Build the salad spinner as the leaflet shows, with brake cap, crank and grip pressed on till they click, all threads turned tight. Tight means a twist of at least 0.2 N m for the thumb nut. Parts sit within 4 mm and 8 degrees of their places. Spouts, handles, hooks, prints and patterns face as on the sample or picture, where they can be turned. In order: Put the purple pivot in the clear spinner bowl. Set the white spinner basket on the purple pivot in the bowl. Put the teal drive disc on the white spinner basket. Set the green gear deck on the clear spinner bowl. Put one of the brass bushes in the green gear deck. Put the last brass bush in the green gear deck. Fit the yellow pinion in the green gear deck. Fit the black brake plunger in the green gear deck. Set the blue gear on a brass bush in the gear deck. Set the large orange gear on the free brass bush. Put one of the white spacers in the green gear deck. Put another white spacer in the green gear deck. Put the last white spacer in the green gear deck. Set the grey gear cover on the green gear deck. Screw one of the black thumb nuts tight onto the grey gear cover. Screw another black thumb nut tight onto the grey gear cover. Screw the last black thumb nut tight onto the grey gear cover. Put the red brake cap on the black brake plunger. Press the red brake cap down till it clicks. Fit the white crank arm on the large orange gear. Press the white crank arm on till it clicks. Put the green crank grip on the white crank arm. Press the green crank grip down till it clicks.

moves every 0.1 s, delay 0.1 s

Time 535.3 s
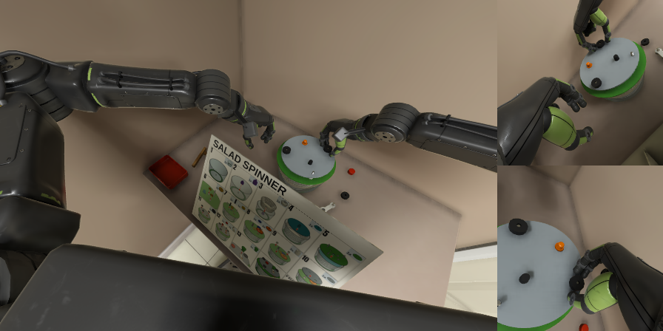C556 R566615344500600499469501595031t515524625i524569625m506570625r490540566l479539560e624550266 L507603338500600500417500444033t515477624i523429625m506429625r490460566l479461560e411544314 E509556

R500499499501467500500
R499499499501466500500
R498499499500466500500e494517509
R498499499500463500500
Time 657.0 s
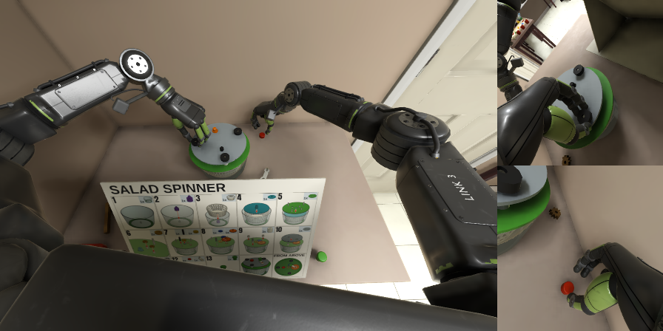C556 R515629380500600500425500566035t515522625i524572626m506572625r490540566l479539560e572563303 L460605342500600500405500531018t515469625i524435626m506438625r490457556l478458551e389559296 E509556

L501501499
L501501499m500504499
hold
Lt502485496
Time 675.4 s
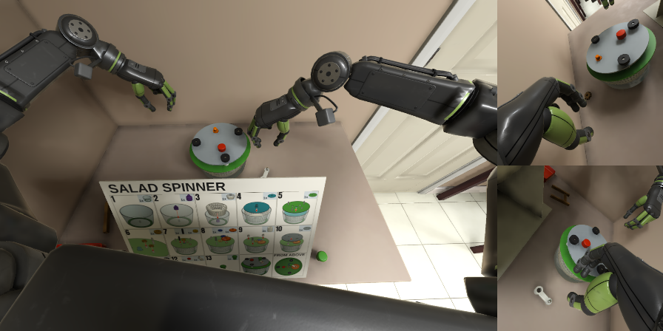C556 R516597333500600500400500508033t515523624i524571625m506571625r490540566l479539560e600547292 L431594367500600500402500478034t515478624i524428625m506428625r490460566l478461560e386553294 E509556

R514514498500504500500
R506507498
hold
hold
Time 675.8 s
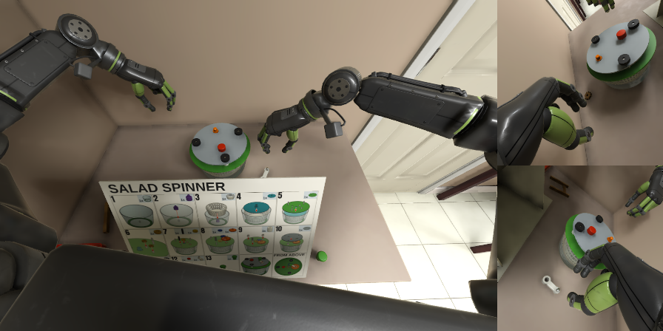C556 R521602332500600500401500513033t515523624i524571625m506571625r490540566l478539560e606550288 L431594367500600500402500478034t515478624i524428625m506428625r490460566l478461560e386553294 E509556

hold
R499503498
R497509497
R495518495
R494525494
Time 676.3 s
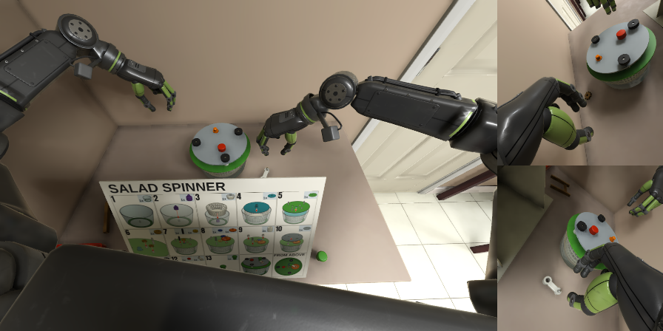C556 R520605332500600500401500513033t515523624i524571625m506571625r490540566l478539560e605551289 L431594367500600500402500478034t515478624i524428625m506428625r490460566l478461560e386553294 E509556

R493531492e495513503
R492533492e495512503
R492532493
R493530493
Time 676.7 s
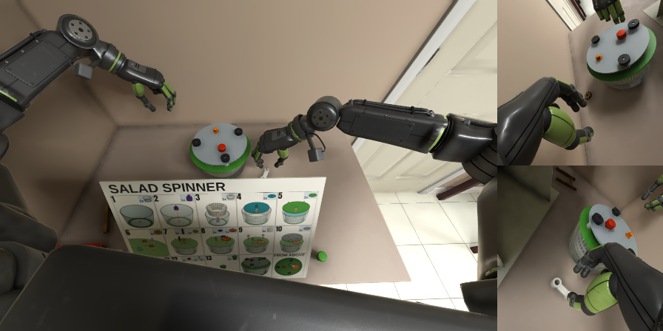C556 R517619329500600500401500513033t515523624i524571625m506571625r490540566l478539560e603556290 L431594367500600500402500478034t515478624i524428625m506428625r490460566l478461560e386553294 E509556

R495522495
R497514496
R499506498
hold
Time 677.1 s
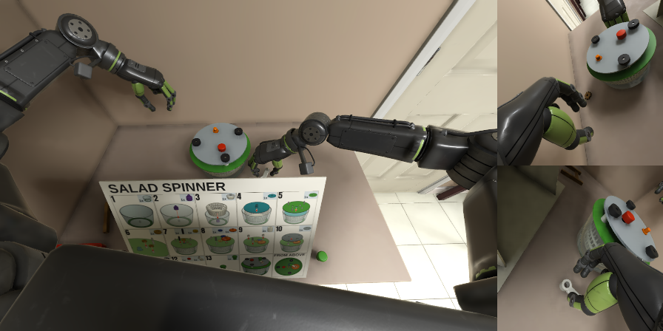C556 R514628328500600500401500513033t515523624i524571625m506571625r490540566l479539560e601561290 L431594367500600500402500478034t515478624i524428625m506428625r490460566l478461560e386553294 E509556

hold
hold
R500504498
R499510497
R499515497500501500500
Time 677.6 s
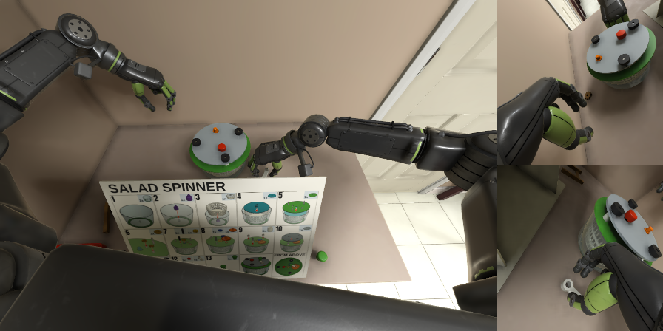C556 R514629328500600500401500513033t515523624i524571625m506571625r490540566l479539560e601562291 L431594367500600500402500478034t515478624i524428625m506428625r490460566l478461560e386553294 E509556

R500517498
R500514498
R500507499
R501502499
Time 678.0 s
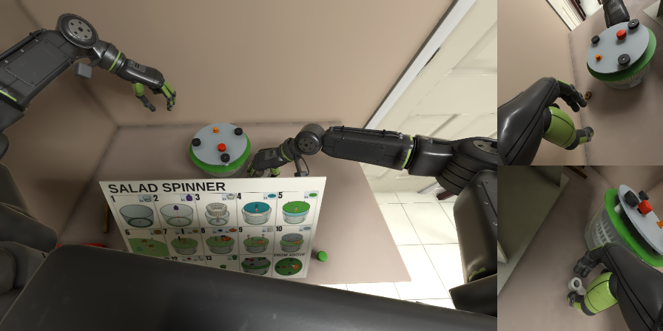C556 R514636327500600500401500514033t515523624i524571625m506571625r490540566l479539560e600566290 L431594367500600500402500478034t515478624i524428625m506428625r490460566l478461560e386553294 E509556

R501500499
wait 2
Rt500504500i500495500m500495500
hold
Rt500504500i500495500m500495500
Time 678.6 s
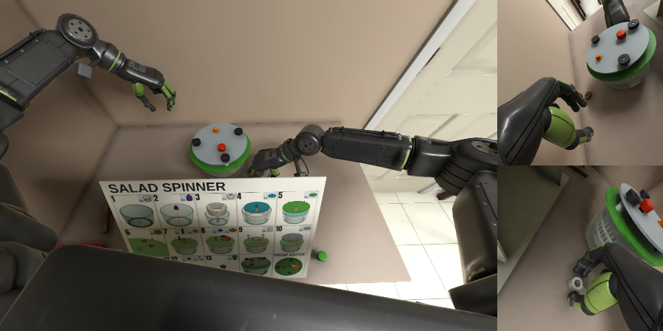C556 R514636327500600500401500514031t515524624i524570625m506570625r490540566l479539560e600567290 L431594367500600500402500478034t515478624i524428625m506428625r490460566l478461560e386553294 E509556

Rt500504500i500495500m500495500
Ri500495500m500495500
Rt500504500i500495500m500495500
Rt500504500i500495500m500495500
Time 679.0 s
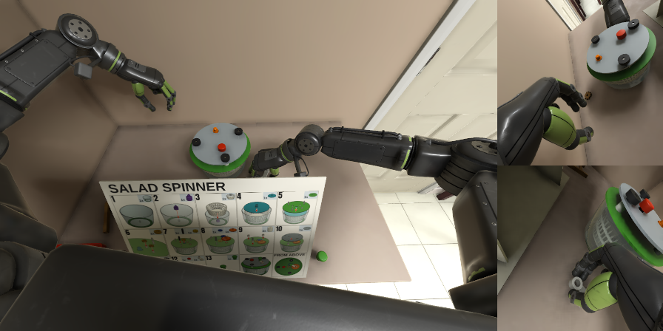C556 R514636327500600500401500514019t515528624i524563625m506563625r490540566l479539560e600567290 L431594367500600500402500478034t515478624i524428625m506428625r490460566l478461560e386553294 E509556

Rt500499500i500499500m500495500
Rm500497500
Rt501507499i499497499m500498499
Rt501514497i499494498m500497498r500500497l500500497
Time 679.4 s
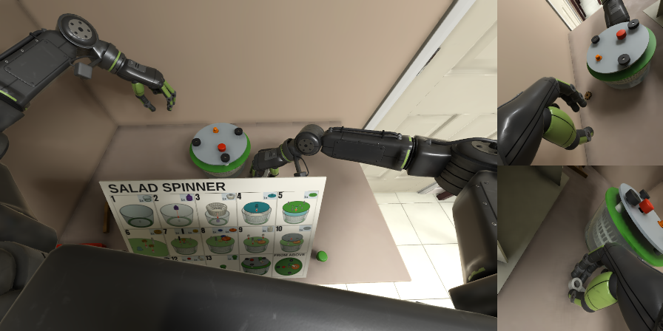C556 R514636327500600500401500514017t515527625i524560626m506558626r490540566l479539560e600567291 L431594367500600500402500478034t515478624i524428625m506428625r490460566l478461560e386553294 E509556

Rt501510498i499496499m500498499l501500497
Rt500510497i499495498m500497498r500500497
Ri499494498m500496498r500500497l501501498
Rl501501498
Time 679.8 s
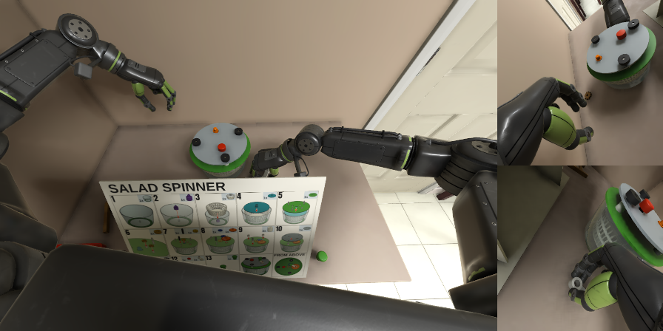C556 R514636327500600500401500514014t515530624i524560625m506559625r490540563l479539557e600567290 L431594367500600500402500478034t515478624i524428625m506428625r490460566l478461560e386553294 E509556

Rt501510497r500500497l500500498
R501497499t501511497r500500497l500500498
R501494499l500500498e499494502
R502485500m499495498r500501498l500501498
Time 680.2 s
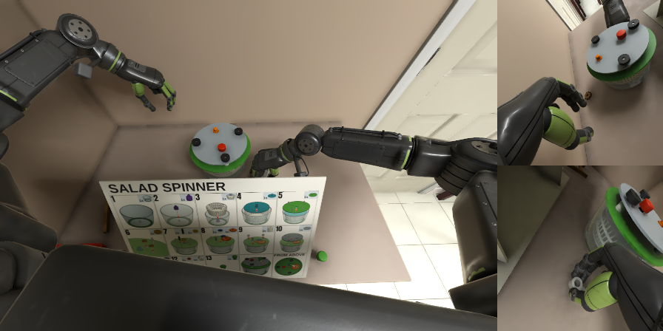C556 R514636327500600500401500514014t515531624i524560625m506559625r490540559l479540554e600567290 L431594367500600500402500478034t515478624i524428625m506428625r490460566l478461560e386553294 E509556

R503475501i498493498r500501498l500501498
R506464503t501512497
R510456505r499501499l500501499
R512451507e507475498
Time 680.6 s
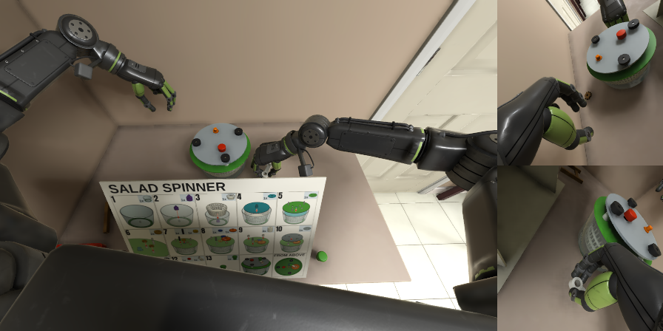C556 R515627328500600500401500514014t515531624i524560625m506559625r490541557l478541552e602561290 L431594367500600500402500478034t515478624i524428625m506428625r490460566l478461560e386553294 E509556

R512450508500501500500r499501499
R510453508500504500500
R506459508500508500500t501513496i499492497m500495497r500501499
R501466509500512500500
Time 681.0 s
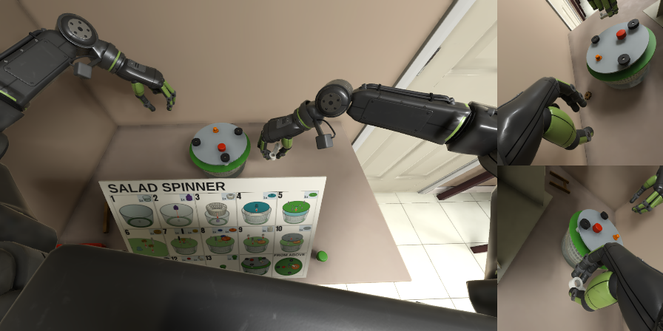C556 R519606332500600500401500516014t515531624i524560625m506559625r490542556l478542551e605551288 L431594367500600500402500478034t515478624i524428625m506428625r490460566l478461560e386553294 E509556

R496472510500516500500
R493477511500518499500e491477505
R491480513500518499500e489477506
R489481515500518500500e485480508
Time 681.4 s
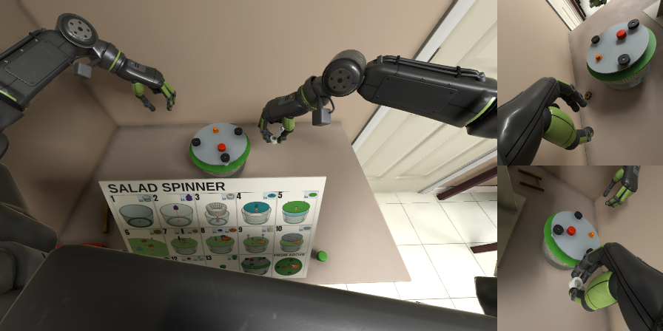C556 R518593336500600500407500538013t515531624i524559625m506559625r490543556l478542551e604542289 L431594367500600500402500478034t515478624i524428625m506428625r490460566l478461560e386553294 E509556

R487485516500518500500e484483508
R485487516501518500500e481484509
R483490516501519500500e478484510
R482492515500519500500
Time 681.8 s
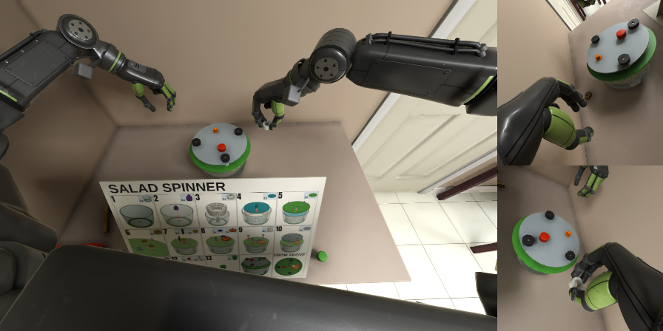C556 R512587344501600500421501561013t515531624i524559625m506559625r490543556l478542551e597534292 L431594367500600500402500478034t515478624i524428625m506428625r490460566l478461560e386553294 E509556

R480494514500518500500
R479496513501518500500
R478497512501519500500
R477499510500519500500
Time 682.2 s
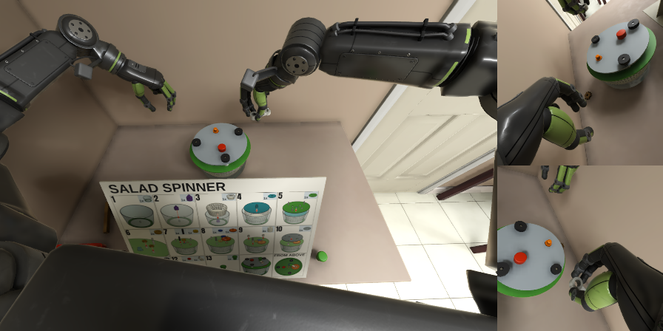C556 R504585351501600500440501580013t515531624i524559625m506559625r490543556l478542551e586528297 L431594367500600500402500478034t515478624i524428625m506428625r490460566l478461560e386553294 E509556

R476500509500518500500e463492509
R476502507501518500500
R476504504501519501500
R476506503501519501500
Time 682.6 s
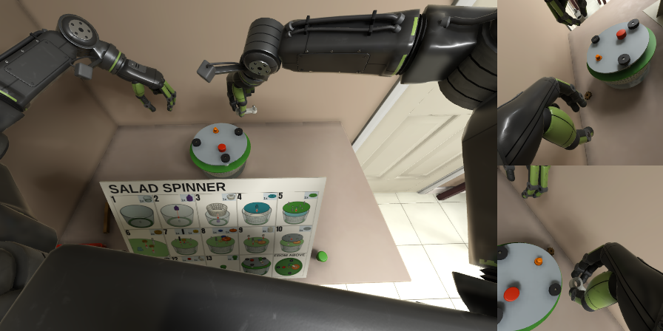C556 R493585355501600500465501594013t515531624i524559625m506559625r490543556l478542551e571525301 L431594367500600500402500478034t515478624i524428625m506428625r490460566l478461560e386553294 E509556

R476508502501518500500e462511507
R477510500500518500500e463519507
R478512498500519500500e464522505
R481514498500518500500e464524504
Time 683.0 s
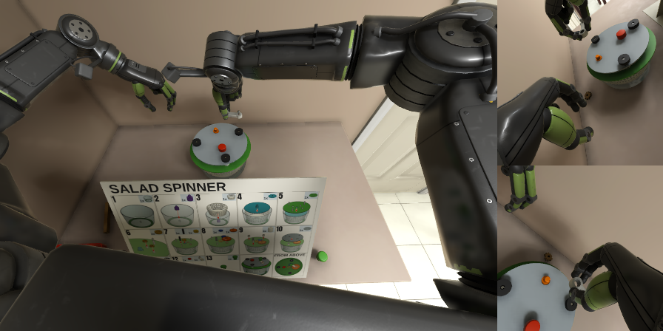C556 R483589357500600500492500600013t515531624i524559625m506559625r490543556l478542551e556529303 L431594367500600500402500478034t515478624i524428625m506428625r490460566l478461560e386553294 E509556

R484516497500517500500e468525502
R489516497501514500500e476523500
R494513498501509500500e482518500
R498507499500505500500e489513500
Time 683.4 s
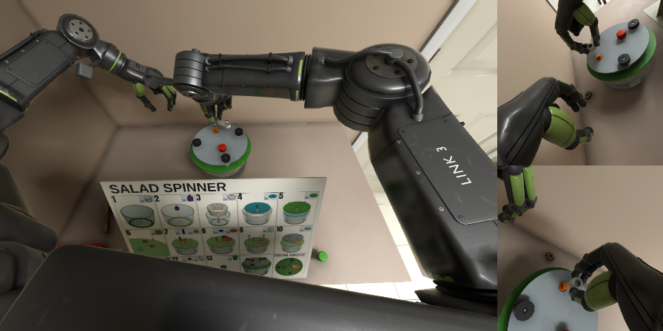C556 R475596356501600500517500599013t515531624i524559625m506559625r490543556l478542551e543539304 L432594367500600500402500478034t515478624i524428625m506428625r490460566l478461560e386553294 E509556

Re494506500
hold
Rt500513496i498492498m501495499
R501499498
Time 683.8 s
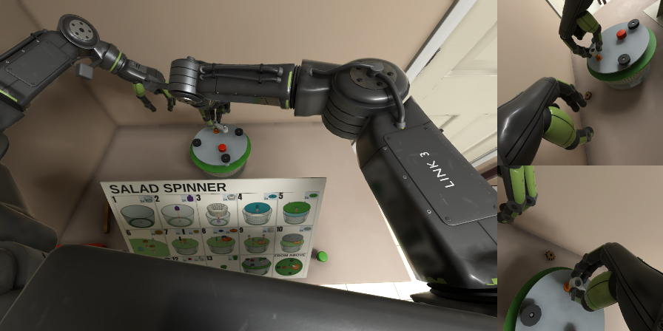C556 R475599356501600500521500598013t515531624i524559625m506559624r490543556l478542551e541542304 L432594367500600500402500478034t515478624i524428625m506428625r490460566l478461560e386553294 E509556

R501501498500498500500
R501503499500495500500
R502505499500493500500e505511502
R502506499500492500500e507513502
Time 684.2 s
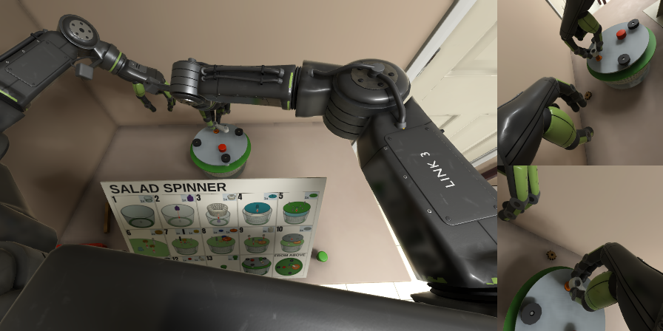C556 R475599356501600500518500598013t514531624i524559626m507559626r490543556l478542551e542543305 L432594367500600500402500478034t515478624i524428625m506428625r490460566l478461560e386553294 E509556

R501506499500493500500e506512501
R501504499e501512501
R501505499e499511500
R501505499e499509500
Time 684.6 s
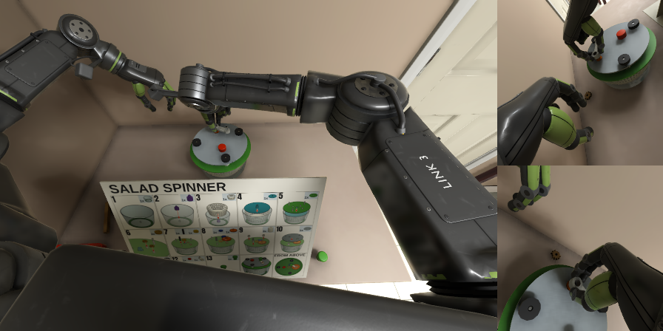C556 R475602356501600499509500600013t514531624i524559626m507559626r490543556l478542551e545548305 L432594367500600500402500478034t515478624i524428625m506428625r490460566l478461560e386553294 E509556

R500504499e498508499
R500501500e498505499
R500500501
R501499500
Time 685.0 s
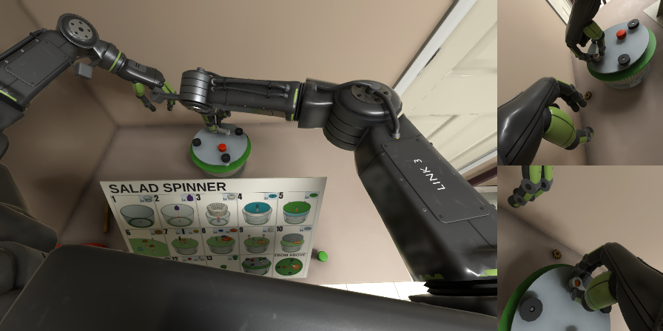C556 R475604357501600500509500600013t514531624i524559626m507559626r490543556l478542551e545551305 L432594367500600500402500478034t515478624i524428625m506428625r490460566l478461560e386553294 E509556

Rt502513496i498492497m499494497
hold
hold
hold
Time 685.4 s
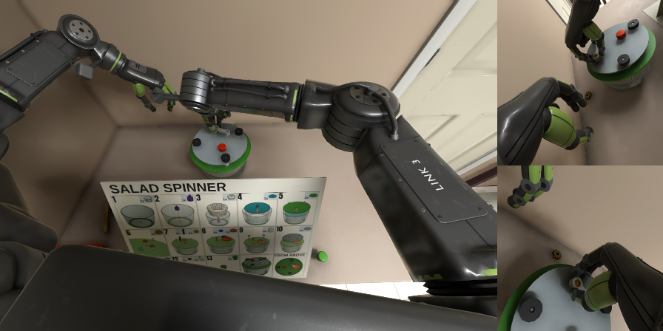C556 R475604357501600500509500600013t514531624i524559625m506559625r490543556l478542551e545551305 L432594367500600500402500478034t515478624i524428625m506428625r490460566l478461560e386553294 E509556

Rt502511497i499493497m500496498
Rt501505499i499497499m500498499 Li500501500m500501500
Rt500499500i500501500m500501500
Rt500497500i500503500m500503500
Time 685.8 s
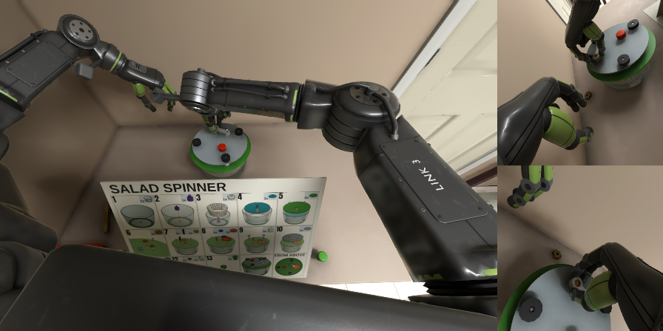C556 R475604357501600500509500600013t515531624i524559625m506559625r490543556l478542551e545551305 L432594367500600500402500478034t515478624i524428625m506429625r490460566l478461560e386553294 E509556

Rt500496500i500505500m500505500
Rt500494500i500508500m500509500r500499504l501498502
Rt500496500m500506500r500499503l501498503
Rt501500500i500503500r500498506l500498506
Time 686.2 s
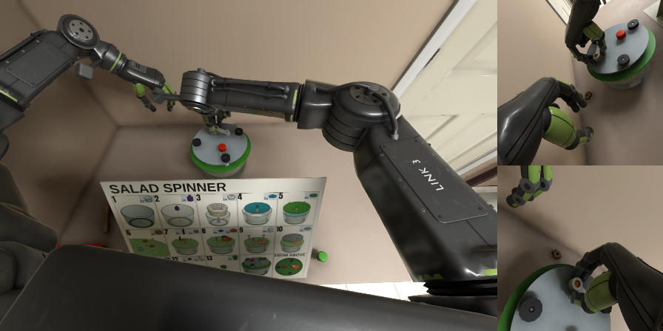C556 R475604357501600500509500600024t514526624i524565625m506565625r490542557l478541552e545551305 L432594367500600500402500478033t515478624i524429625m506429625r490460566l478461560e386553294 E509556

Rr500499504
R501495499l501499503 L504495499500498500500
R501490499r500500502l501500502 L507490501500495500500
R503481498r500500502 L514484503500491500500
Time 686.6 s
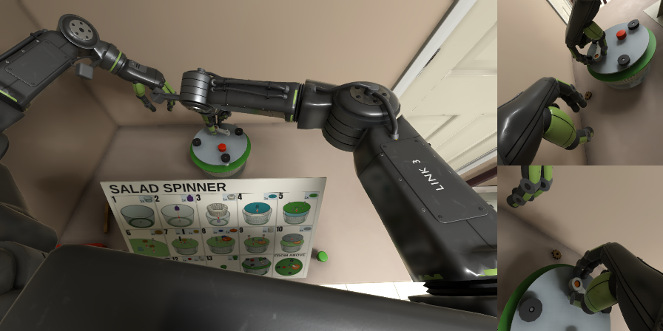C556 R475604357501600499509500600027t515526624i524568625m506568625r490541562l478539557e545551305 L432594367500600500403500477033t515478624i524429625m506429625r490460566l478461560e386553294 E509556

R505473496500498500500r500500502l500500502 L522480505500488500500
R514471493500495500500r500500502 L528481505501486500500
R525473489500492500500 L531483504501485500500
R536480485500490500500e544488500 L532488502500485500500
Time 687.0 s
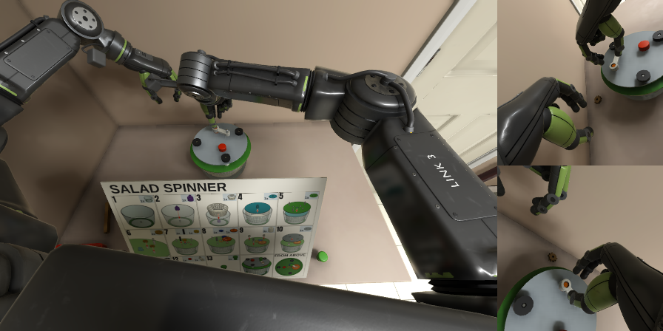C556 R477594356501600500506500600027t515526624i524568625m506568625r490541565l479539559e549546306 L440587369500600500408500461033t515478624i524429625m506429625r490460566l478461560e388551295 E509556

R543486482500488501500 L531491499500486500500
R546492481500486501500 L530495495500487500500
R547495480500485500500 L529497493500488500500
R547498479499486500500 L526500490500488500500
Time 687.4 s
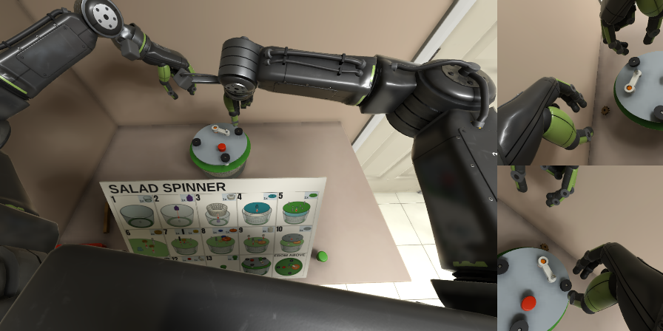C556 R494588349500600501488499599027t515526624i524568625m506568625r490541566l478539560e571543304 L453583369500600500418500443033t515478624i524429625m506429625r490460566l478461560e389549297 E509556

R547500480499486500500e554503479 L524502488501488500500e502495501
R545504481500486500500e552506475 L522504486501488499500
R542507481500487500500e547509473 L520506485500489499500
R533508485499490500500e535508477 L518509484500489500500
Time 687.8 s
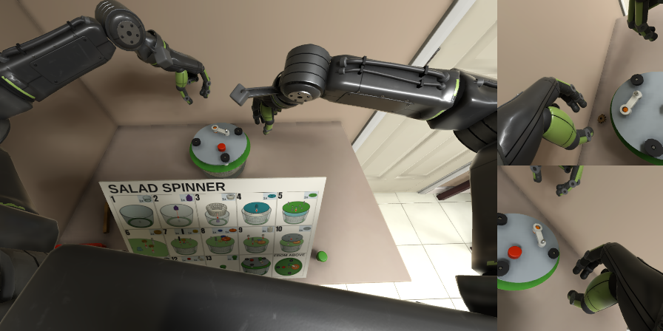C556 R513588341500600501467499594027t515526624i524568625m506568625r490541566l478539560e595545295 L463585365500600500429500429033t515478624i524429625m506429625r490460566l478461560e390547298 E509556

R522506491499493500500 L518511484500489500500
R510503495 L515513485500488500500
R503501498500499500500 L512516486499489500500
L508514489500491500500
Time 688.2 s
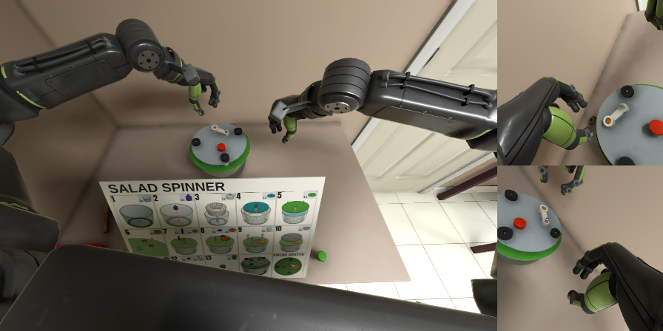C556 R523591336500600500457500590027t515526624i524568625m506568625r490541566l478539560e606547288 L470590359500600500442500419033t515478624i524429625m506429625r490460566l478461560e390548300 E509556

L505510492500494500500
L503505495500497500500
hold
L501499499
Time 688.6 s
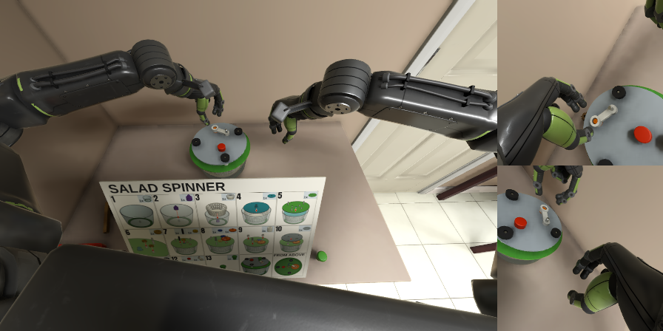C556 R523591336500600500457500590027t515526624i524568625m506568625r490541566l478539560e606548288 L473595355500600500450500413033t515478624i524429625m506429625r490460566l478461560e391549300 E509556

L501499499500500500500
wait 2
L500502499500499500500
L501507499
L501513498500498500500
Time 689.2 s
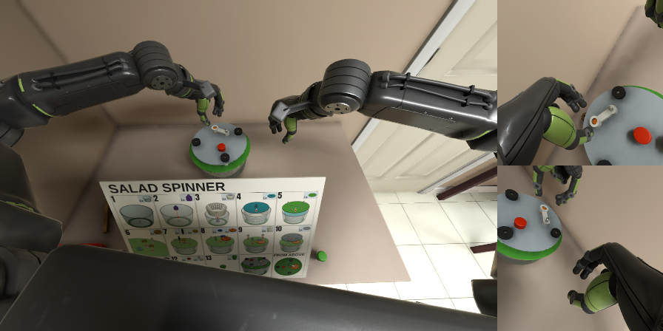C556 R523591336500600500457500590027t515526624i524568625m506568625r490541566l478539560e606548288 L473595356500600500451500413033t515478624i524429625m506429625r490460566l478461560e392549301 E509556

L501517499
L501518499500499500500
L501515499
L500510499
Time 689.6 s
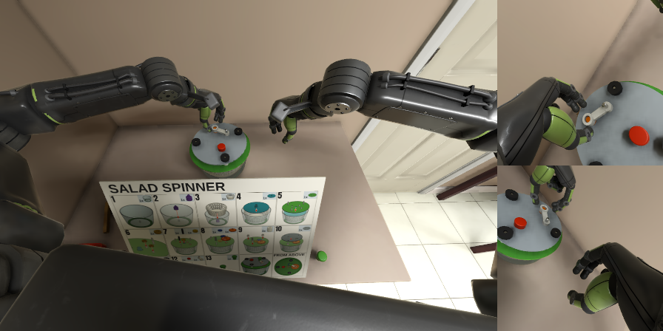C556 R523591336500600500457500590027t515526624i524568625m506568625r490541566l478539560e606547288 L473602355500600500453500412033t515478624i524429625m506429625r490460566l478461560e392552301 E509556

L500505499
hold
hold
hold
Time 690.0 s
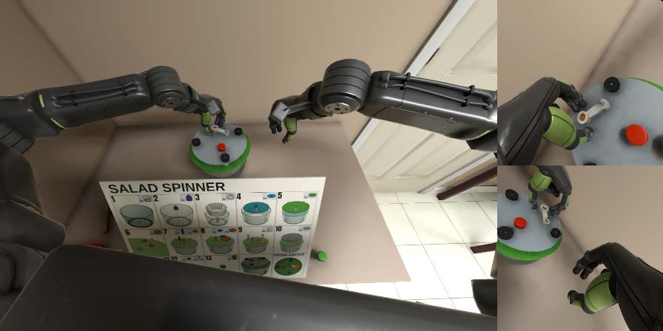C556 R523591336500600500457500590027t515526624i524568625m506568625r490541566l478539560e606548288 L473606355500600500453500412033t515478624i524429625m506429625r490460566l478461560e392554301 E509556

Lt500495500i500505500m500504500
hold
Lt500495500i500505500m500505500
Lt500496500i500505500m500505500
Lt499496500i500505500m500505500
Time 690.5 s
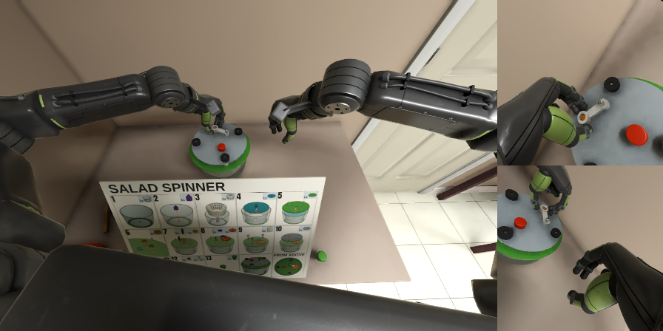C556 R523591336500600500457500590027t515526624i524568625m506568625r490541566l478539560e606548288 L473606355500600500453500412023t516472624i524435625m506434625r490460566l478461560e392554301 E509556

Lt499496500i500505500m500505500
Lt500496500i500506500m500505500
Lt500501500i500501500m500505500
Lt500496499i500502499m500501499
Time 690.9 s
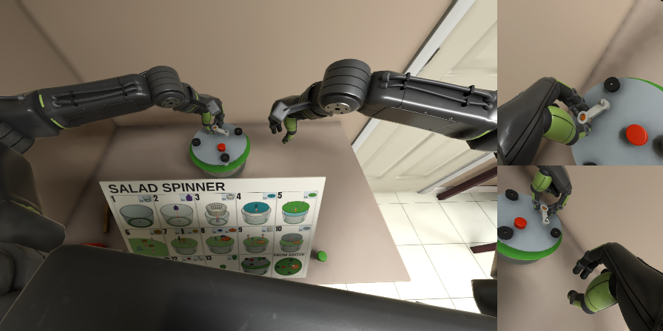C556 R523591336500600500457500590027t515526624i524568625m506568625r490541566l478539560e606548288 L473605355500600500453500412016t515471625i524439626m506440626r490460566l478461560e392554301 E509556

Lt501489497i499504498m500502498r500500499l501500498
Lt501487496i499505498m500502498r500500497
Lm500503499l501500497
Lt501490497i499506498m500504498r500500497
